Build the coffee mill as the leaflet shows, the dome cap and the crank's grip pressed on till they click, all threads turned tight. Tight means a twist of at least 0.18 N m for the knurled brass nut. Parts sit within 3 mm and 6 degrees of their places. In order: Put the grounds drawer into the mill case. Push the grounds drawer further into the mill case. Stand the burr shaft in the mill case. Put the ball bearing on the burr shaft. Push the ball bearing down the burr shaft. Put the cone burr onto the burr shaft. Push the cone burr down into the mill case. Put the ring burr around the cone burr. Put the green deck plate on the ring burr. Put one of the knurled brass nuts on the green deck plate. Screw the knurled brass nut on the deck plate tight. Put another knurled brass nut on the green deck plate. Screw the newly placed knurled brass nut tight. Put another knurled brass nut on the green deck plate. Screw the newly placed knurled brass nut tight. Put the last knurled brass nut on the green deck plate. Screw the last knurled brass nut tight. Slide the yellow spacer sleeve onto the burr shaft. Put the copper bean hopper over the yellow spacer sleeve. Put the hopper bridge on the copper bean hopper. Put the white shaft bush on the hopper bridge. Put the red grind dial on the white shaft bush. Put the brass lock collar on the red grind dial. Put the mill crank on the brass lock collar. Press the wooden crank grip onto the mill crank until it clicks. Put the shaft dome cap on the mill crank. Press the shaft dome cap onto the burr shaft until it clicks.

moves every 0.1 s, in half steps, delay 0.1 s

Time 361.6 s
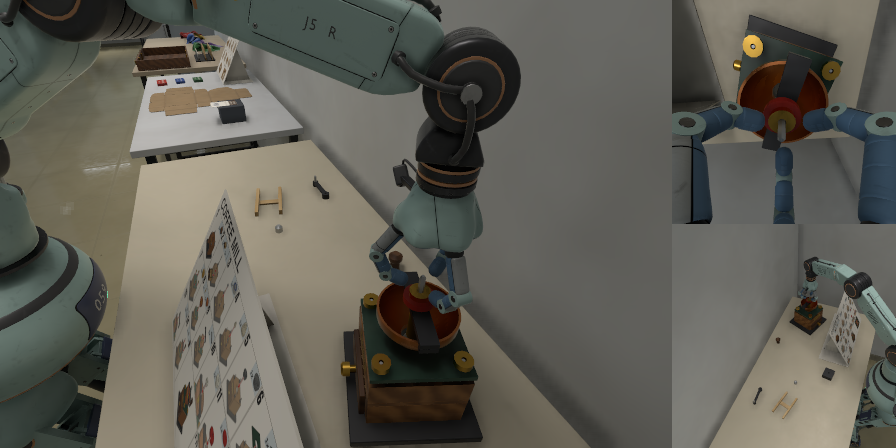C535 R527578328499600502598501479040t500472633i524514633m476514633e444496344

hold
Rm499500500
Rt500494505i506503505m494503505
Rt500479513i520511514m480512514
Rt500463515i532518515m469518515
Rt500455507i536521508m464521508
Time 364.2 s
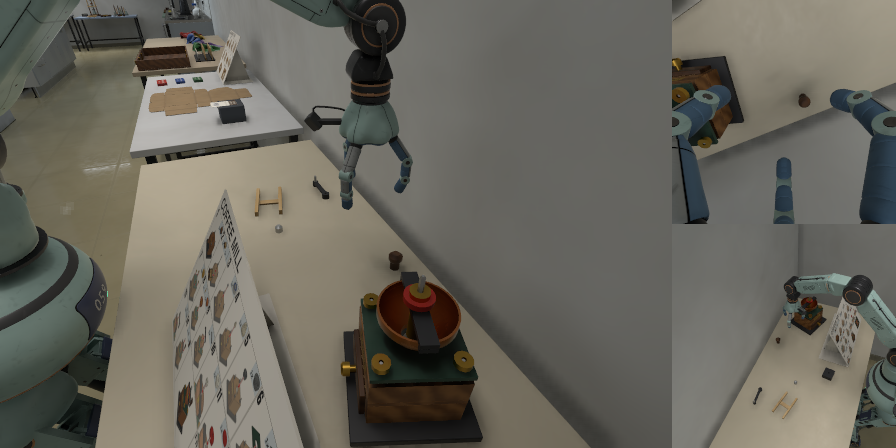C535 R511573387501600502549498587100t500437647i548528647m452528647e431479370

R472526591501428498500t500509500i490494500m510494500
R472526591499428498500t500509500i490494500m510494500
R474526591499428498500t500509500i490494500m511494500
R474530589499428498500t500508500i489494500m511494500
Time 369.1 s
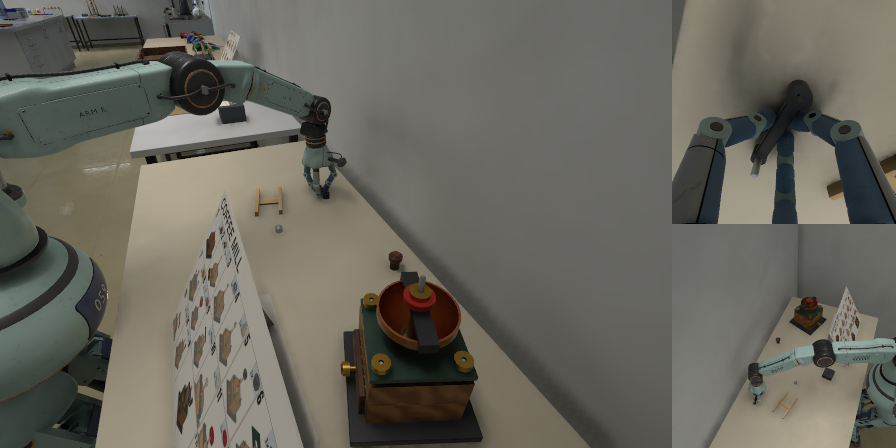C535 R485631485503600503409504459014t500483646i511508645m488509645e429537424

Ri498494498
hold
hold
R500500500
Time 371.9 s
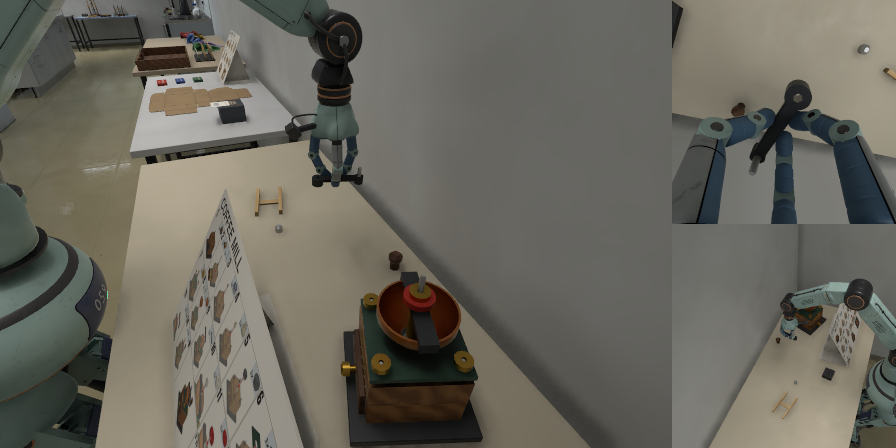C535 R498578403498600502494498600015t500482647i511507646m487508646e426476379

R522460404497572503500
R522462404497572503500
R524466404497572503500
R526466403497572503500
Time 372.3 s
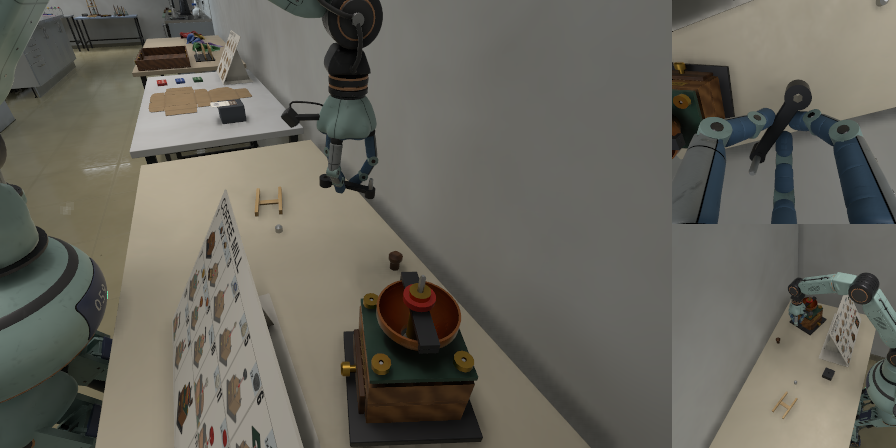C535 R503570383497600502547500588015t500482647i511507646m487508646e426473370

R527466399497570503500
R527470400497566503500
R529472400495566504500
R531474399495562504500
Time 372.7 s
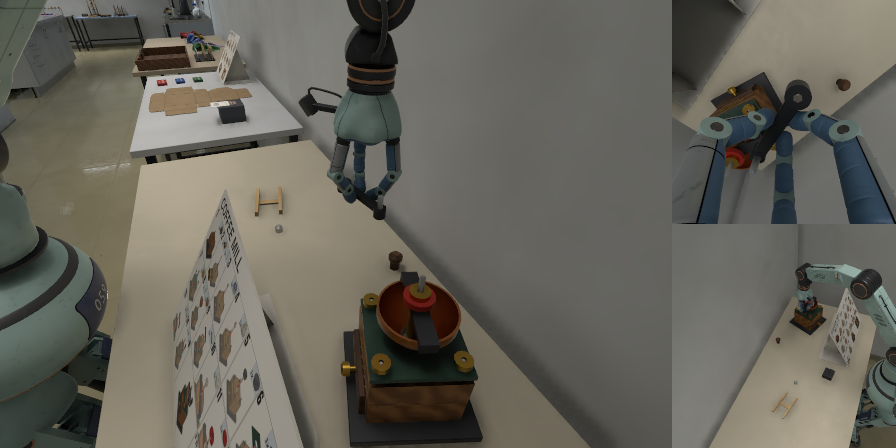C535 R509563361495600502585503553015t500482647i511507646m487508646e428475361

R533476397496560501500
R533482399496556501500
R537488398496552501500
R541496403496546501500
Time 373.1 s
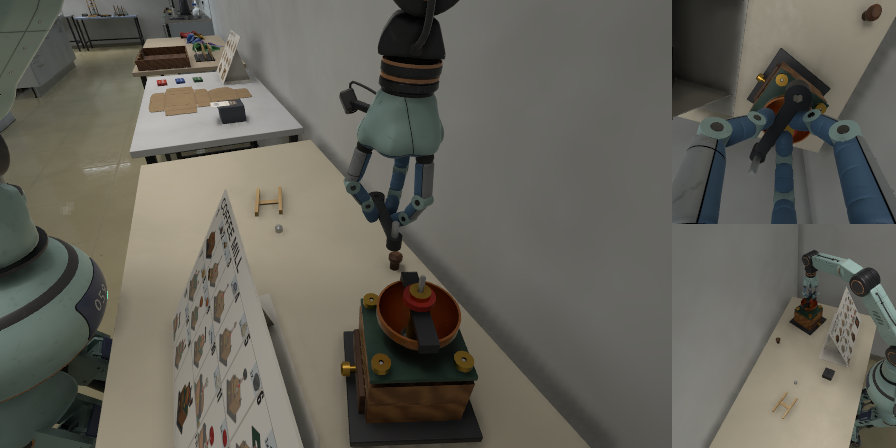C535 R516558338494600502599506510015t500482647i511507646m487508646e434481351

R541508411496540501500
R537520425496532501500
R526528453498522501500
R514528477498514501500
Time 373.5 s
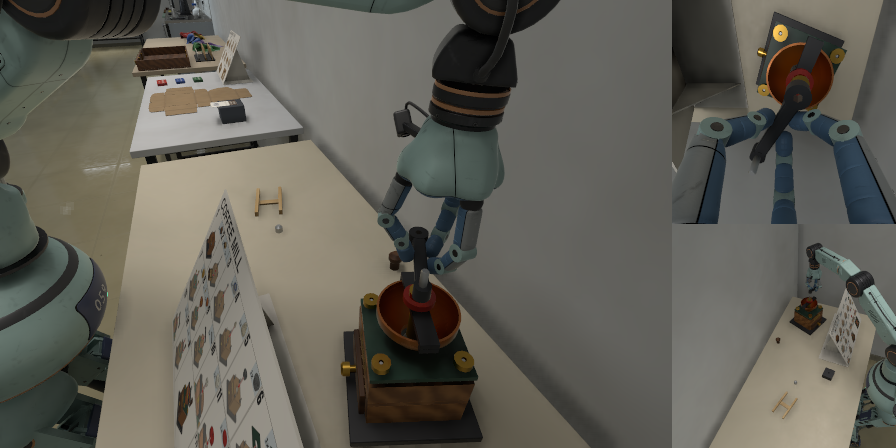C535 R524561320493600501598507483015t500482647i511507646m487508646e443495341

R507516494
hold
R501498502499500498500
hold
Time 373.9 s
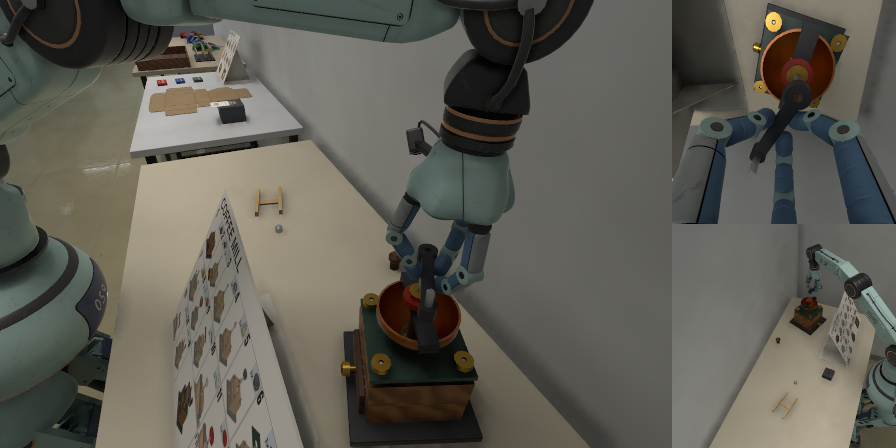C535 R526564319493600501597507478015t500482647i511507646m487508646e446501339

hold
R501516502499498502500
R502532501497496503500
R502532501499498502500
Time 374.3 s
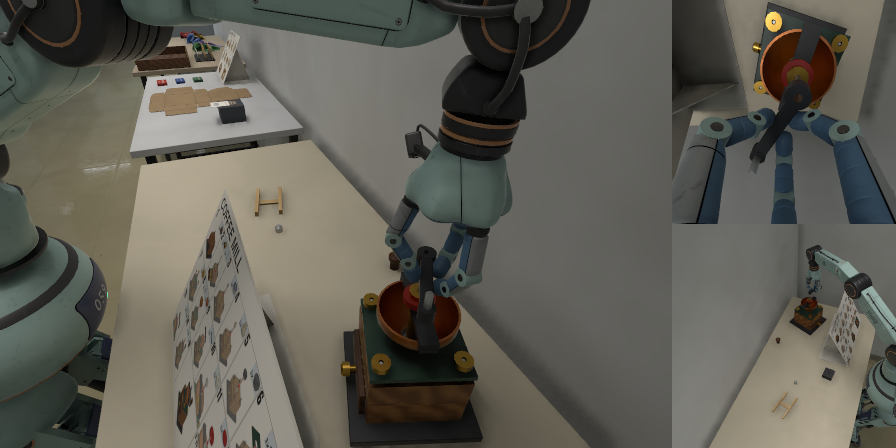C535 R526566319492600500597508479015t500482647i511507646m487508646e446500339

R501524502
R498518501
R500514500
hold
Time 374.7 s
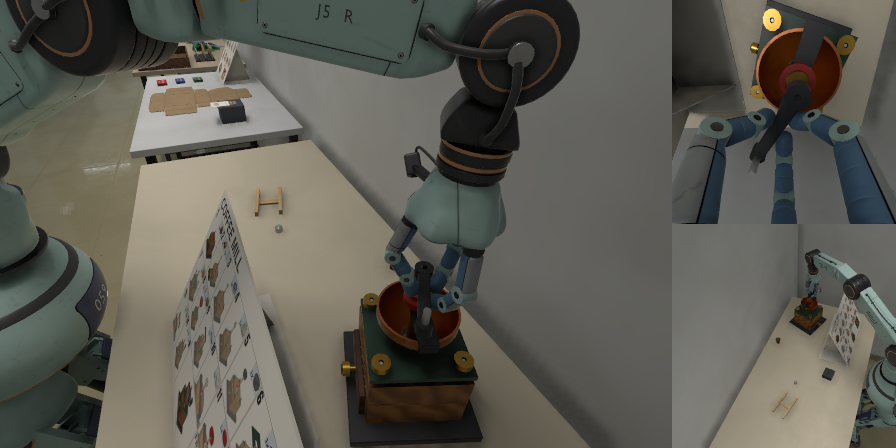C535 R526571319492600500598508479015t500482647i511507646m487508646e447502340

R500502500
hold
hold
R500512500
R500524500498498501500
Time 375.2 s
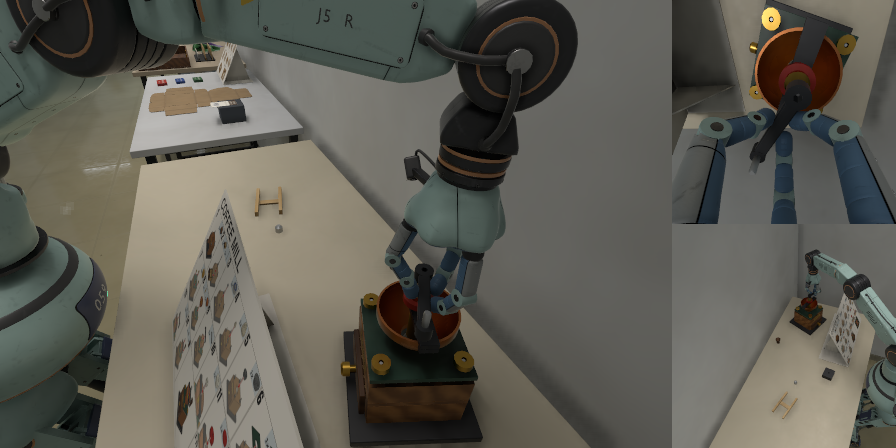C535 R526572319492600500598508479015t500482647i511507646m487508646e447502340

R500524500
R501516502
R502510501500492500500
R504504501500484500500
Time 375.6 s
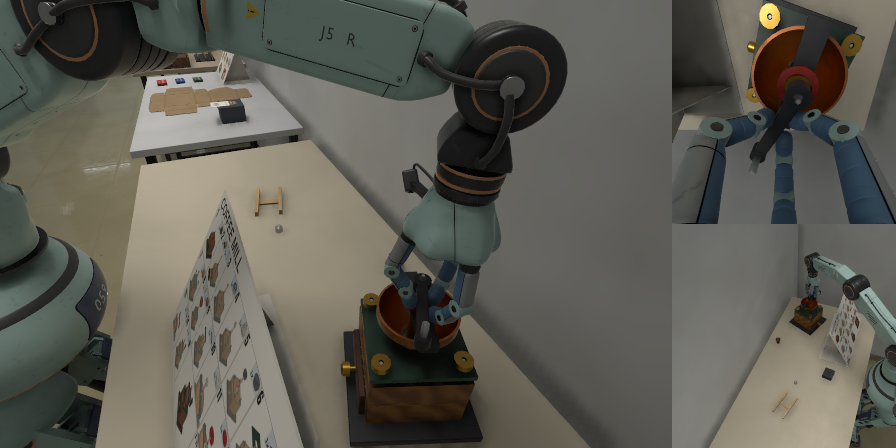C535 R526577319491600499598508480015t500482647i511507646m487508646e447503340

R504500501500480500500t500506497i496496497m505497497
R504500501500480500500
R504500501500480500500
R504500501500482500500t500505498i498497498m501498499
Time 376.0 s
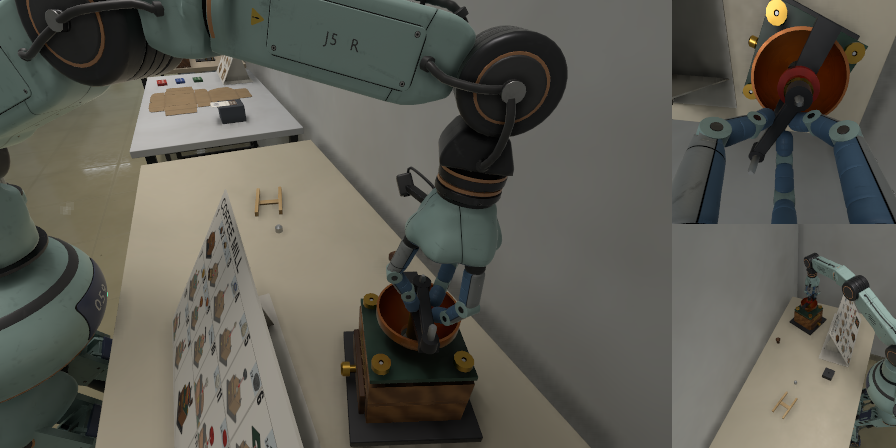C535 R527577319492600498599508493014t500482647i510508645m489508645e448505340

R504498501500490500500t500502500i500499500m499499501
R502498501500496500500t500499500i502500500m498501500
Rt500497500i503501501m496502501
Rt500495499i505502500m494502500
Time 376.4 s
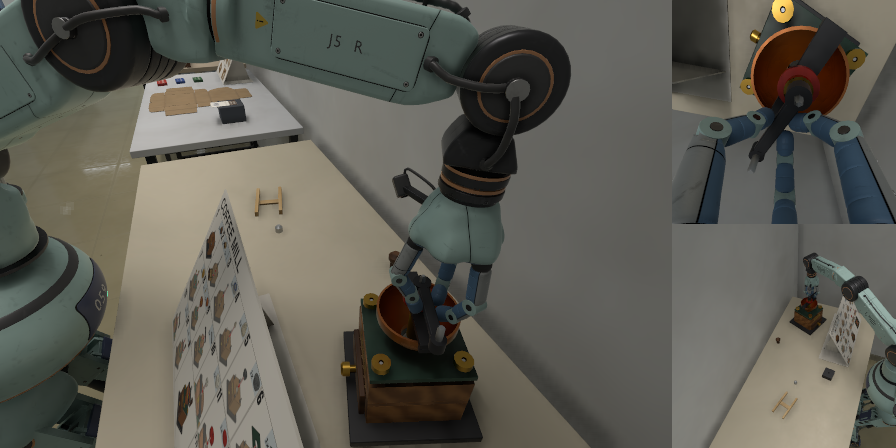C535 R528577319492600497600508502015t500481647i510508645m488508645e449506340

Rt500494499i510504501m493503501
Rt500497500
R500498500i506502501m496502501
R500488500t500501500
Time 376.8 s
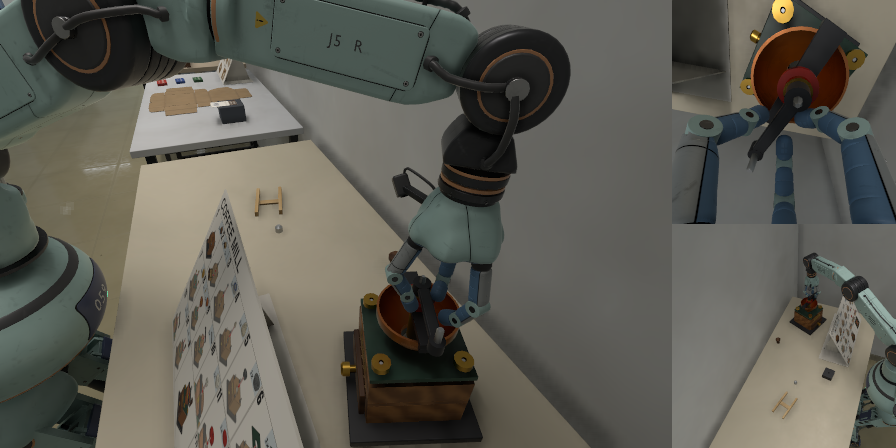C535 R528577319492600497600508502029t500475646i518512646m482511646e449506340

R501474502
R497460505
R494450514
R490450536500498500500
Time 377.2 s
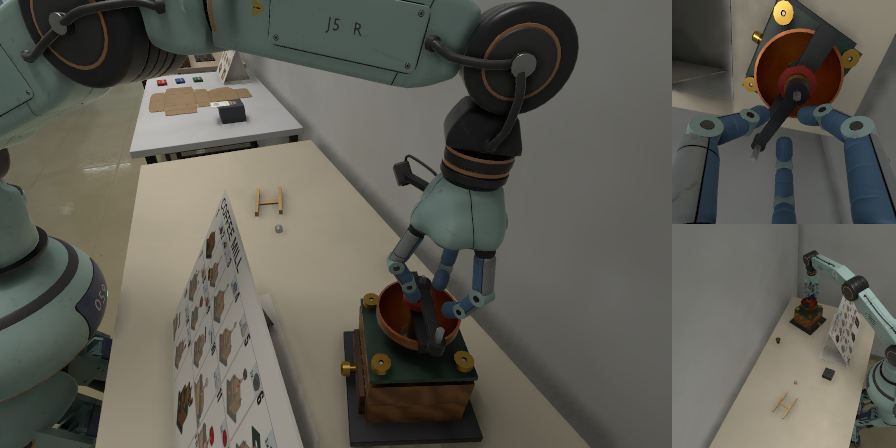C535 R528573320492600497600508502032t500476646i520512646m480512646e448504341

R486462558
R486484581501498498500
R490510595t500494500i506503500m494503500
R493528600501498498500t500492500i508504500m492504500
